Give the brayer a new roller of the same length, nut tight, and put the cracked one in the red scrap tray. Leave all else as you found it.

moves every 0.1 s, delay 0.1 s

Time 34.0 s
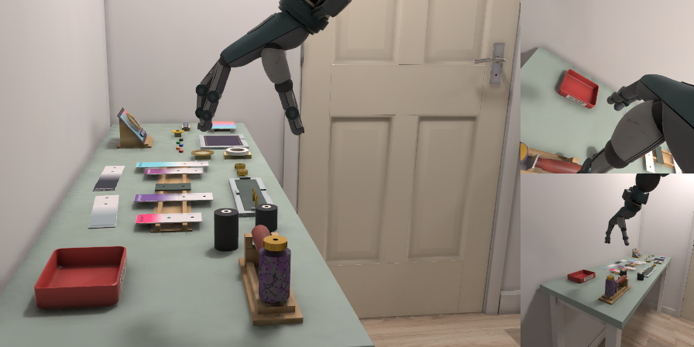C515 R498532429500600500402500518096t515488623i521606624m504606625e604438413

hold
B505500500
B518500500
B533500500
B542500500
B541500500
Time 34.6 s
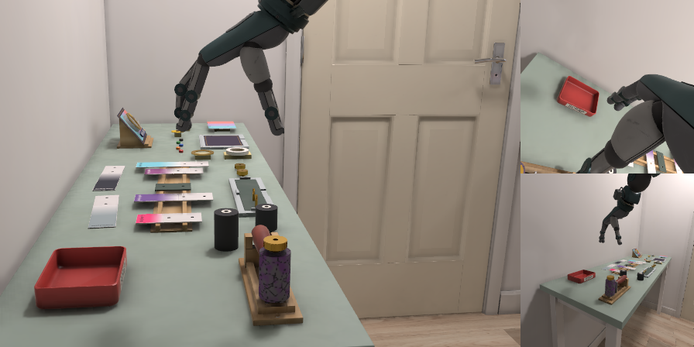C515 R489532425500600500402500518096t515488623i521606624m504606625e597438410

B529500500
B513500500
hold
hold
hold
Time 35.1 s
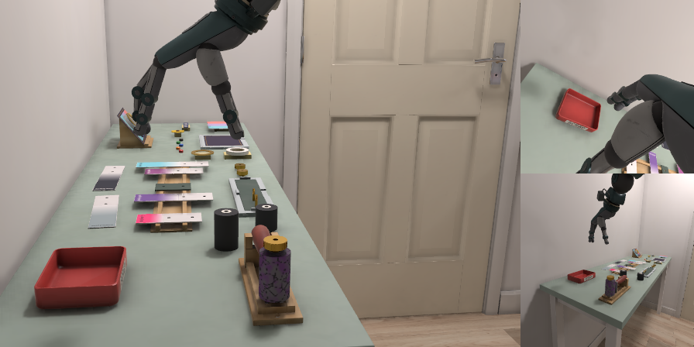C515 R480532421500600500402500518096t515488623i521606624m504606625e585438405

hold
hold
hold
Rm500499500
Ri498500500m500485500
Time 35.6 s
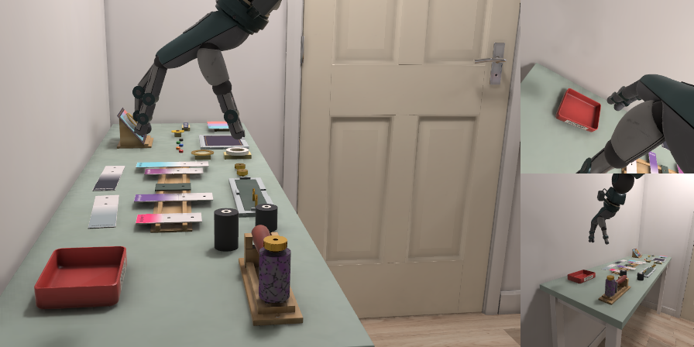C515 R480532421500600500402500518096t515488623i521606624m504606625e585438405

Ri496500500m500453485
Ri495500500m501444465
Rm502456453
Ri498500500m502481463
hold
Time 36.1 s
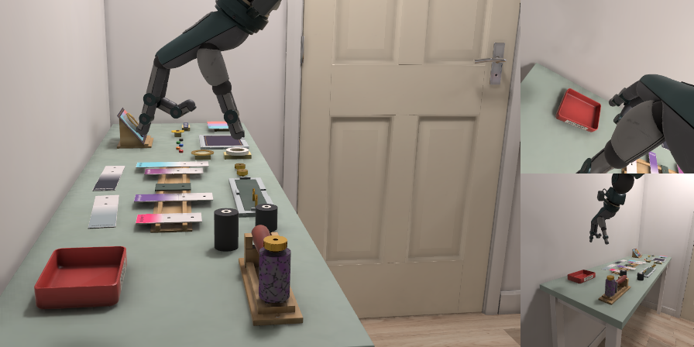C515 R480532420500600500402500518072t515488623i516604624m505546586e585438405

hold
Rm500499498
R505502501499502501500t500511501i499489501
R513506502497506502500
R523510503494510503500t500514501i500487501
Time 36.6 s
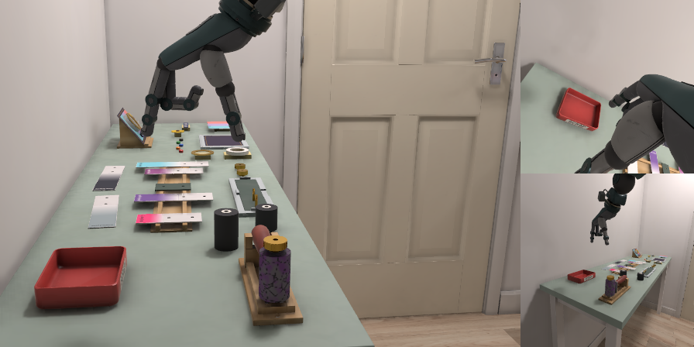C515 R481533421499600499402499521063t515493624i515599625m506543575e586437405

R532515504491515503500t500512500i500488500
R541519505488519505500t500513500i500487500
R547522506486521506500t500512500i500488500
R547522506487521506500t500512500i500488500
R542519506488519505500t500510500i500495500
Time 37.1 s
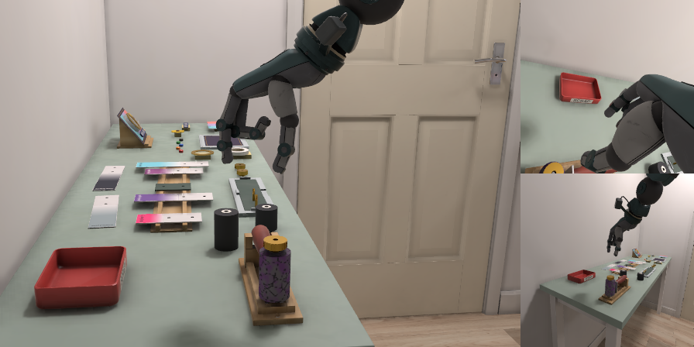C515 R502542422486597481414497551035t515512624i515580625m506543575e596432405

R533515504491514504500t500502500i500495500
R523511503494510503500t500502500
R512507502496506501500t500498500i500499500
R505503501t501511498i501489498m500500498
R501501501500500500500t500503500i500499500m500501500
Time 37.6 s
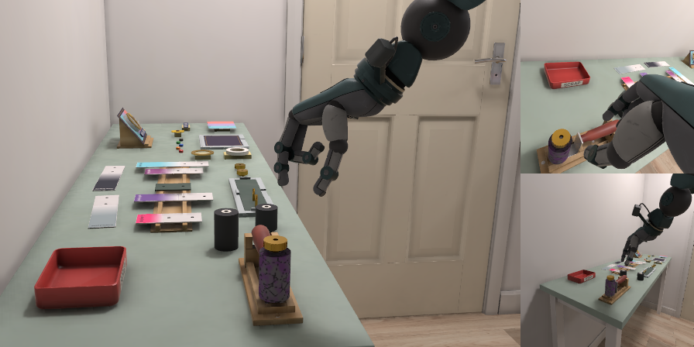C515 R515548422474593472427500568026t515518624i515574625m506543574e601429405

Rt501513498i501488498m500500499
Rt499497501i499504501m500500501
R498502498501498499500
R495505494504493498500i499507501
R490510489507488496500
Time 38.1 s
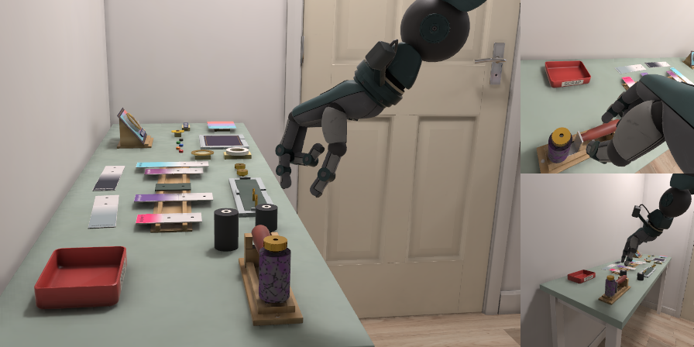C515 R514549422476593473425500566020t515522624i515571625m506543574e600430405

R487514484509484494500t500499500
R486517482510482494500
R487519482510482495500
R489518485508485496500
R492514489505490497500
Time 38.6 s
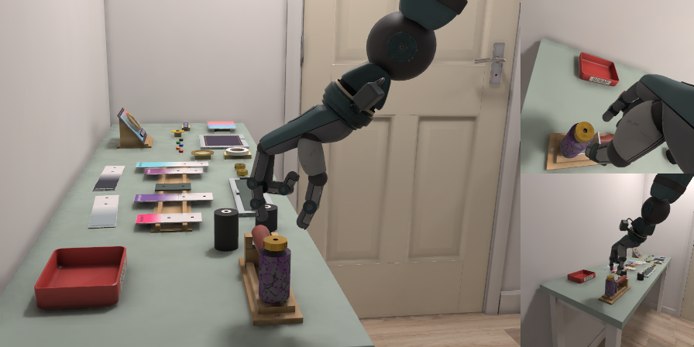C515 R508558414493599485408499540023t515521625i515573625m506543574e591434405

R496512493503493498500
R498510495502496499500
R499507497501498500500
R499503499
R500501500
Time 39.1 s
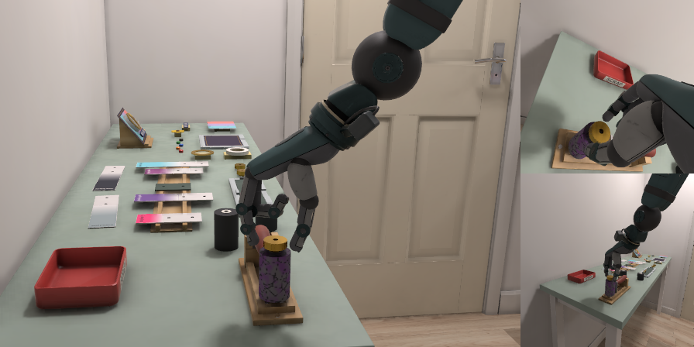C515 R506563412497599489405500531023t515520625i515573625m506543574e585438404

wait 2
Rt500506500i500495500
hold
Ri500495500
Rt500505500i500494500
Rt500505500i500495500
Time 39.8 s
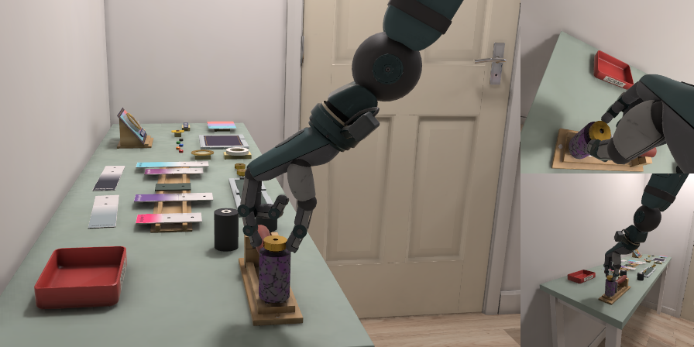C515 R506564412496599489405500531016t515526625i515569626m506543574e584438404

Rt500500499i500494500
Rt500501500i500498500
Rt501513496i502487496m500500499
Rt503527491i504477491m500500497
Rt504535486i506469486
